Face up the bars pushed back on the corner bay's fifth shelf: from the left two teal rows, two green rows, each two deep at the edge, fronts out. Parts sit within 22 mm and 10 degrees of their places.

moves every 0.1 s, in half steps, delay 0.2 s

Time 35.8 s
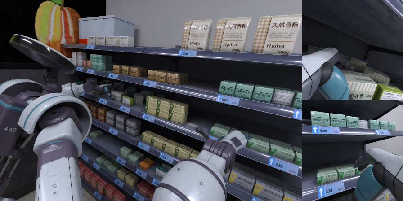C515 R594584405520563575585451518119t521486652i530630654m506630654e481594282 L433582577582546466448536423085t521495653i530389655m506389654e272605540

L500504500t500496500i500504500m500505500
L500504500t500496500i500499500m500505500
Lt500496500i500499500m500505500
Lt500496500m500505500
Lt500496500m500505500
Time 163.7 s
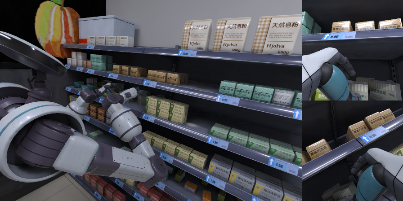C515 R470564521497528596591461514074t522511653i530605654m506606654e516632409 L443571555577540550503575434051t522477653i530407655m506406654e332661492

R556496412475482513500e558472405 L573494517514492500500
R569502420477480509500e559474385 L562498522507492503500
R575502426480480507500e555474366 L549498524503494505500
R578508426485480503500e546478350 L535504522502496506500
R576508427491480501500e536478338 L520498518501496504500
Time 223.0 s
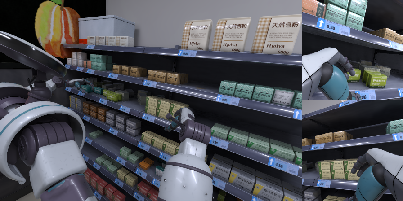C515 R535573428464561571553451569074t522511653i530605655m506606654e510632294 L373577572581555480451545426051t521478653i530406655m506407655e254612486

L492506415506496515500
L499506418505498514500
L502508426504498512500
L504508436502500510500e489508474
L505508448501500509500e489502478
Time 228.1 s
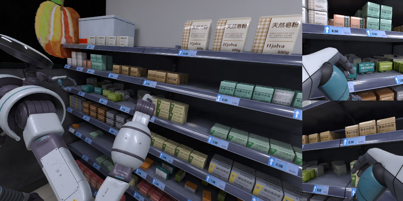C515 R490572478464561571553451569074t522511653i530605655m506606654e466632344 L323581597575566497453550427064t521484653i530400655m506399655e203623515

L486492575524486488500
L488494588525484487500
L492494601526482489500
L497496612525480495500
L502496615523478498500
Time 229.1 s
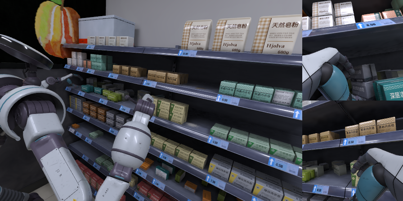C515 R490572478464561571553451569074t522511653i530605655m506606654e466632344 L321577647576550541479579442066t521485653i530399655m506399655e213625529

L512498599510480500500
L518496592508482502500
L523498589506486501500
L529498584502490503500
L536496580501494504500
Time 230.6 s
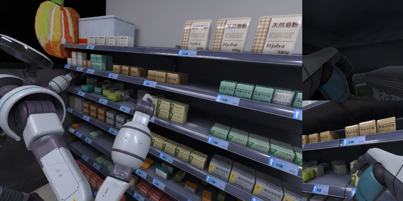C515 R490572478464561571553451569074t522511653i530605655m506606654e466632344 L347574697572563531472566430066t521485653i530399655m506399655e255609570

L510502500492502503500
hold
hold
L498500501
L501502502
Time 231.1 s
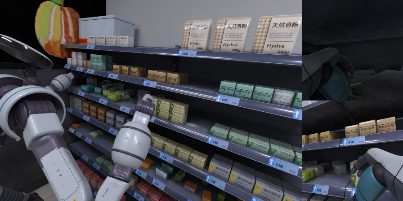C515 R490572478464561571553451569074t522511653i530605655m506606654e466632344 L350575697571567523467560427066t521485653i530399655m506399655e260605573

L507502500496504501500
L513502498491506501500
L519508499489508505500
L522520500488510508500
L518526502488510511500
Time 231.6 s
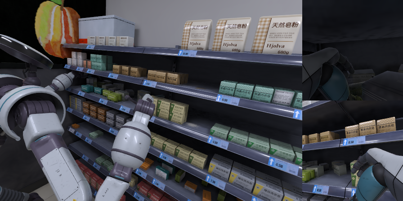C515 R490572478464561571553451569074t522511653i530605655m506606654e466632344 L352575696571568519465557426066t521485653i530399655m506399655e262604574

L514528503490508514500
L509522499495506513500
L507518495498506508500
L503510498501504504500
hold
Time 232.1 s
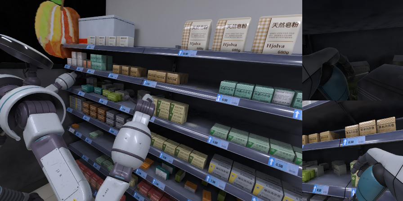C515 R490572478464561571553451569074t522511653i530605655m506606654e466632344 L355582696565576508454547425066t521485653i530399655m506399655e268600577

hold
hold
L500502500t500497500i500502500m500502499
Lt500494500i500505500m500506499
L500504500m500505500
L500504500t500495500i500505500m500505500
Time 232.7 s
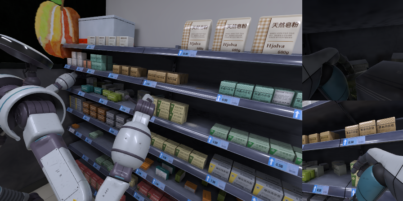C515 R490572478464561571553451569074t522511653i530605655m506606654e466632344 L356583696564576508453547425063t521483653i530400655m506400654e269600577

L500506500t500496500i500505500m500505500
Li500505500m500505500
Lt500497500i500499500m500505500
Lt500496500i500498500m500505500
Lt500496500m500505500
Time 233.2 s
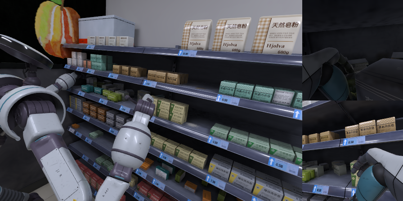C515 R490572478464561571553451569074t522511653i530605655m506606654e466632344 L356584696564576508453547425049t521477653i530407655m506409654e269600577

Lt500496500m500505500
Lt500496500m500505500
Lt500501500m500505500
Lt500496499i500503499m500501499
Lt501486497i500509499m500503498
L496494501502498499500t502476494i500515497m500506497
L491486501504496495500t502476494i500514498m500507498
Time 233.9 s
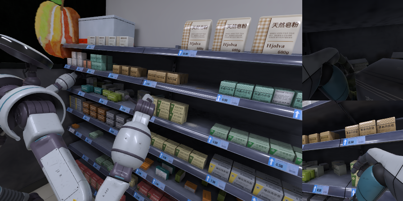C515 R490572478464561571553451569074t522511653i530605655m506606654e466632344 L355584696564576508453547425043t521474653i530406654m506416655e269600577

L487480502504496492500t502477494i500514497m500509497
L490482502503496493500m501510498
L494486502502498496500
Lt502477494
hold
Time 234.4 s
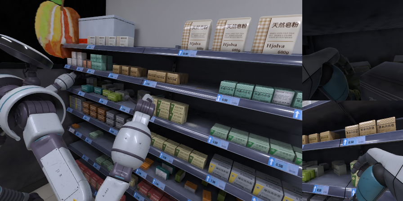C515 R490572478464561571553451569074t522511653i530605655m506606654e466632344 L354581697567574511457550425035t521469653i530411654m505417654e267601576

L500496500
L497496499
L493494500502498496500
L487492502504494495500
L476490504507490493500
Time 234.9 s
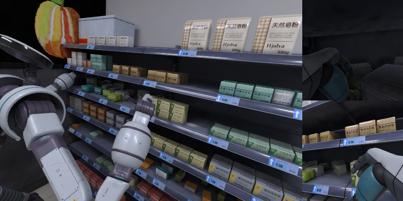C515 R490572478464561571553451569074t522511653i530605655m506606654e466632344 L353580697567573512457551426035t521469653i530412654m506417654e267601576

L467488506510484490500
L456492504515478490500
L447492498518474490500e428530462
L435492487520470491500e409526453
L430492476519470492500t504477494i499511498m500509497
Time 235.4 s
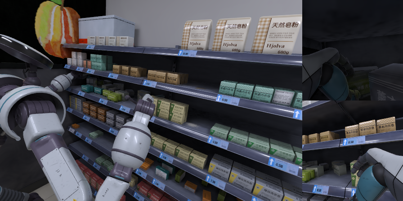C515 R490573478464561571553451569074t522511653i530605655m506606654e466632344 L346578699569567527471560426035t521469653i530412654m506417654e259606572

L427494468515472494500
L427494465512476496500
L431498463508480497500
L434500461503482498500
L438500456500486500500
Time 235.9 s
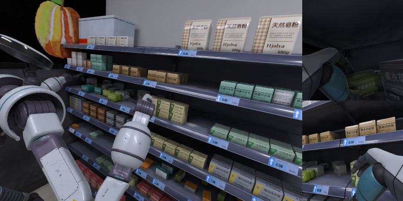C515 R490572478464561571553451569074t522511653i530605655m506606654e466632344 L328576693563558552492571430035t522469653i530412654m506417654e237611560

L440500452498488501500
L446500443498492501500
L452502438496494501500
L461500432494498502500
L467502428494500502500
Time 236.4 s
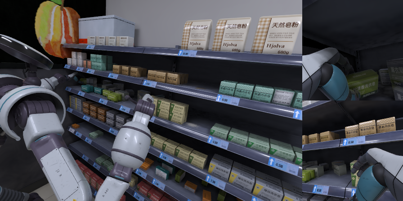C515 R490572478464561571553451569074t522511653i530605655m506606654e466632344 L312576680557557559500572431035t522469653i530412654m506417654e224617547

L473502422492502503500
L475504415492504503500
L478500408491508504500
L481502402491510504500
L486498393492512506500
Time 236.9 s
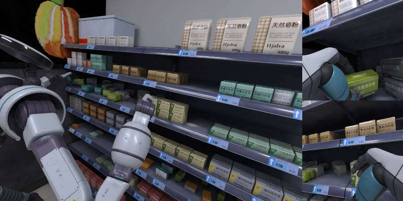C515 R490572478464561571553451569074t522511653i530605655m506606654e466632344 L305577660557560556499569428035t522469653i530412654m506417654e214621534

L493500388490514507500
L504498393492514506500
L513498399491516504500
L527502409492516503500
L541500416494516502500
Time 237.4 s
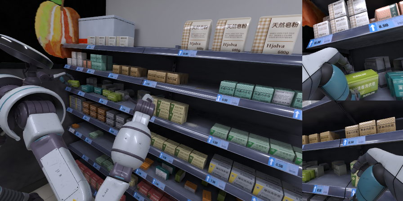C515 R490572478464561571553451569074t522511653i530605655m506606654e466632344 L304577633559566547488564424035t522469653i530412654m506417654e207626520

L560502425496516501500
L575500429497516499500
L593500433497518499500
L605498437499518498500
L609498444499518496500
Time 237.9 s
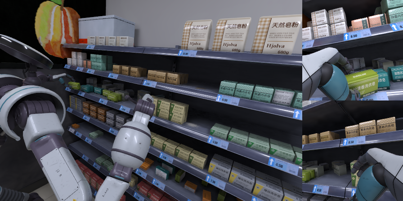C515 R490572478464561571553451569074t522511653i530605655m506606654e466632344 L318577612564568537478562425035t522469653i530412654m506417654e207629516

L607500450499516496500
L600498458501514497500
L590498465501512497500
L580500469501512497500t502477494
L574500473499510498500
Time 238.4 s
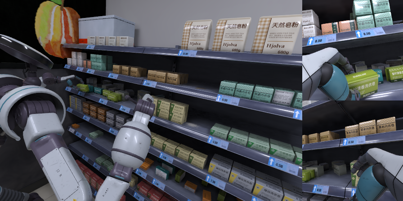C515 R490572478464561571553451569074t522511653i530605655m506606654e466632344 L345577598569567528469562428035t522469653i530412654m506417654e209622527

L570500478499510498500
L568500479499510498500
L567502481499510498500
L565502482499508498500
L571504483500508500500
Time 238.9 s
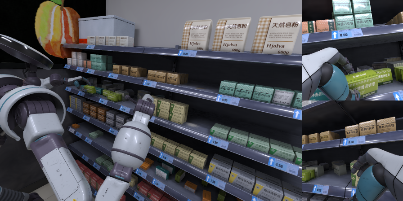C515 R490572478464561571553451569074t522511653i530605655m506606654e466632344 L363577591572566521463562431035t522469653i530412654m506417654e215614539

L576506484500508500500
L579508487498510501500
L575512489498508504500
L563516496496506505500
L546522500496504505500
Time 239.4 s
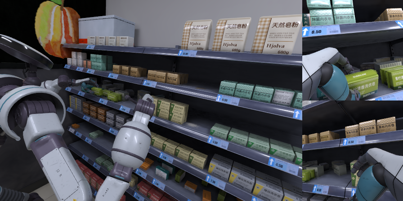C515 R490572478464561571553451569074t522511653i530605655m506606654e466632344 L382579587572567516457561433035t521469653i530412654m506417654e231619551

L531522506498502504500
L518520505497500502500
L509512503498500501500
L504510502
hold
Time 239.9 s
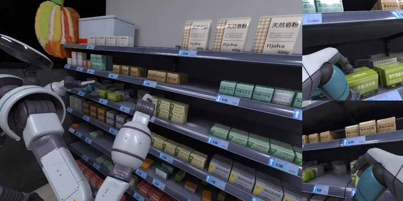C515 R490572478464561571553451569074t522511653i530605655m506606654e466632344 L391583587570570512453558433035t522469653i529411654m506417654e243623557

hold
Lt500489498i500506499m500505498
L504506502t499500500i500501500m500501500
L504504502t500501500i500499500m500499500
L503502501
L500492500t500501500i500499500m500499500
L499478498m500499500
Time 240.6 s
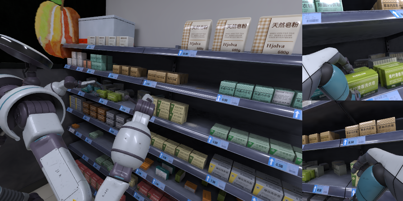C515 R490572478464561571553451569074t522511653i530605655m506606654e466632344 L392583587570571512453558433038t522470653i529409654m505415655e244623557

L499472498t500505500i500495500m500495500
L498474497t500507500i500493500m500492500
L492482496502500496500i500495500m500493500
L484486491503502493500t500503500i500499500m501495499
L475488485503502491500i500502500m500499499
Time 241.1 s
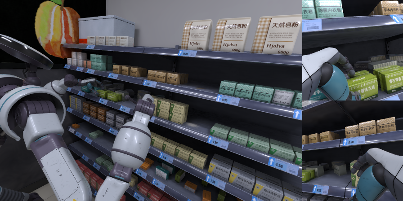C515 R490572478464561571553451569074t522511653i530605655m506606654e466632344 L392579587570571512453558433048t522475653i529404654m505409655e245621559

L471484479505502489500
L462482470504504488500i500503500m500501500
L454484466502506489500i500503500
L447496466496508491500
L448512470492508496500
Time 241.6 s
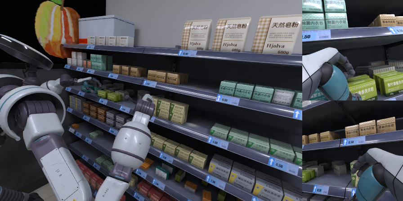C515 R490572478464561571553451569074t522511653i530605655m506606654e466632344 L385575582575565513457563436053t522478653i529404654m506406654e237621554

L455526480489508498500e423464451
L462534487490508500500e432468455
L467542491491508501500
L470546492491506501500
L471548493491504501500
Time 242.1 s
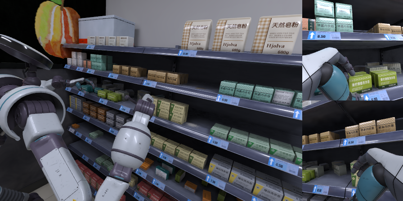C515 R490572478464560571553451569074t522511653i530605655m506606654e466632344 L374578575579562504455562435052t522478653i529407654m506406654e218615542

L471554493492504503500
L472560491494504502500
L470566489496504501500
L470578489
L470588489497502499500
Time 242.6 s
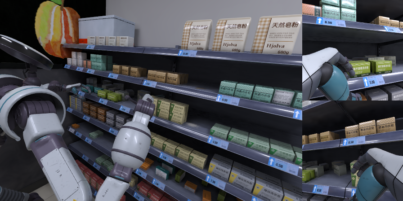C515 R490572478464561571553451569074t522511653i530605655m506606654e466632344 L366591573578563497452557433052t522478653i529407654m506406654e208616530

L472604488497498499500
L476616487497494499500
L482626488497490499500
L489628491497486499500
L494626492497484502500
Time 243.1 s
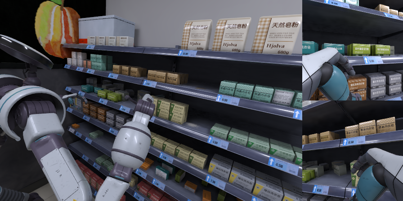C515 R490572478464561571553451569074t522511653i530605655m506606654e466632344 L359614570579561496453556432052t522478653i529407654m506406654e202627511

L497618492495482506500
L502606492493482507500
L503594493491482508500
L504580495490484510500
L505568497490486510500
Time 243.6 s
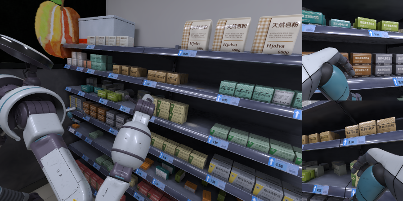C515 R490572478464561571553451569074t522511653i530605655m506606654e466632344 L358645568578563505462552424052t522478653i529407654m506406654e211650486

L505556497491490508500
L503548498493492507500
L502536499495492506500
L502526499493494505500
L502512499
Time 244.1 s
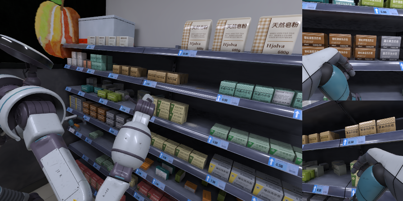C515 R490572478464561571553451569074t522511653i530605655m506606654e466632344 L359661568573568508468544416052t522478653i529407654m506406654e222663473

L500504500
hold
hold
L500500500e512508489
Le531522474
Le544532462
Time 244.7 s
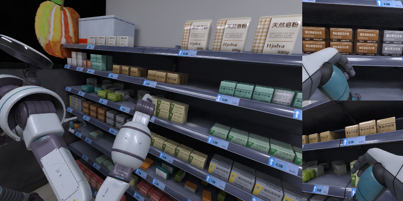C515 R490572478464561571553451569074t522511653i530605655m506606654e466632344 L359665568571570508469541414052t522478653i529407654m506406654e225665471

Le552536459
Le558536457
Le564536458
Le566534459
L500502500e569534459
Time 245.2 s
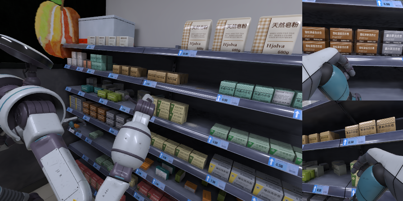C515 R490572478464561571553451569074t522511653i530605655m506606654e466632344 L359665568571570508469541414052t522478653i529407654m506406654e235672462

Le573532462
Le576530462
Le580526464
Le584524466
L502500499e588522469
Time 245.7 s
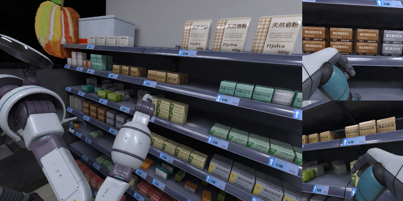C515 R490572478464561571553451569074t522511653i530605655m506606654e466632344 L359665568571570508469541414052t522478653i529407654m506406654e253680452

Le566516476
hold
hold
hold
hold
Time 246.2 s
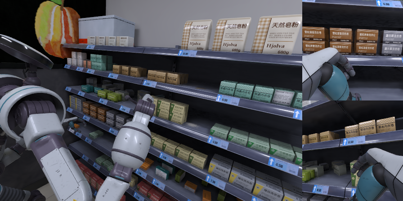C515 R490573478464561571553451569074t522511653i530605655m506606654e466632344 L359665568571570508469541414052t522478653i529407654m506406654e270685446

B500504500
B499509500
B499516500
B498521500
B498526500
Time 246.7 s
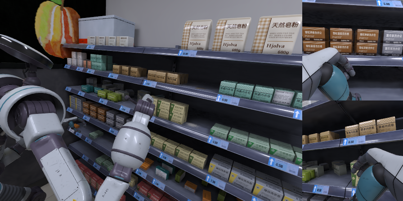C515 R490573478464560571553451569074t522511653i530605655m506606654e465632344 L358665568571570508469541414052t522478653i529407654m506406654e269685447

B498530500
B498533500
B498536500
B497538500
B497539500
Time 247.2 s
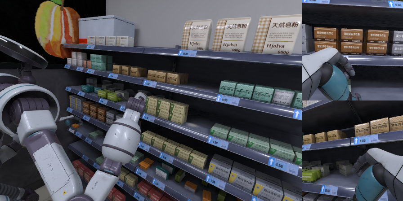C515 R478573485464561571553451569074t522511653i530605655m506606654e453632351 L346665575571570508469541414052t522478653i529407654m506406654e257685453

B497539500
L499500498 B497538500
B497536500
B498533500
B498530500
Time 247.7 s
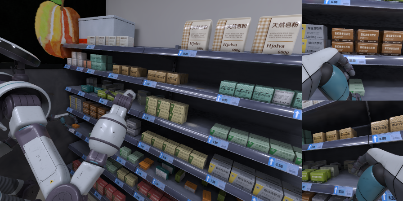C515 R460572495464561571553451569074t522511653i530605655m506606654e436632361 L329665585571570508469541414052t522478653i529407654m506406654e240685463

B498526499
B498522500
B499516500
B500511500
hold
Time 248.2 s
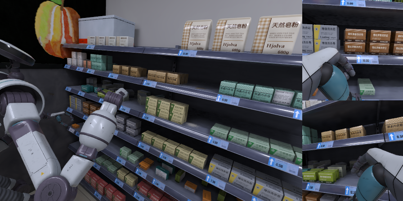C515 R447572503464561571553451569074t522511653i530605655m506606654e423632368 L316665593571570508469541414052t522478653i529407654m506406654e227685471

hold
hold
hold
hold
hold
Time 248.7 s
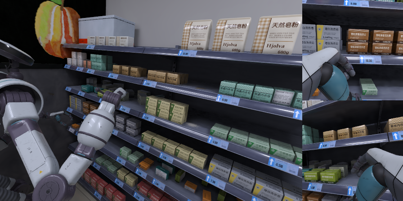C515 R446573504464561571553451569074t522511653i530605655m506606654e421632370 L314665594571570508469541414052t522478653i529407654m506406654e225685472

hold
hold
R502500506499504506500t499502500i500498500m500499500
R501498516500506510500t499505500i500495500m500495500
R501496526499510516500i500495500
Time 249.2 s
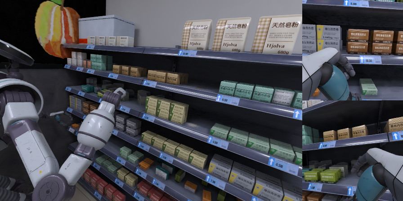C515 R445572504464561571553451569074t522511653i530605655m506606654e421632370 L314665594571570508469541414052t522478653i529407654m506406654e225685472

R503496532498512521500t500504500i500496500m500495500
R503494539498516528500t501505500i500497500m500499500
R503492547498520533500t501500500i500499500m500499500
R502490552498522536500t500501500i500498500m500499500
R503490554498524536500t500499500i500501500
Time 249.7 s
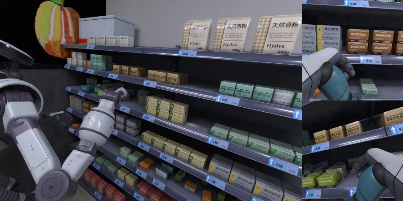C515 R446571511461556573566461565062t521517653i530599655m506600654e425626369 L314665594571570508469541414052t522478653i529407654m506406654e225685472

R503492554497524538500i500501500
R502490552499524540500
R504490551499524540500
R504492548499526540500
R505492543496526539500
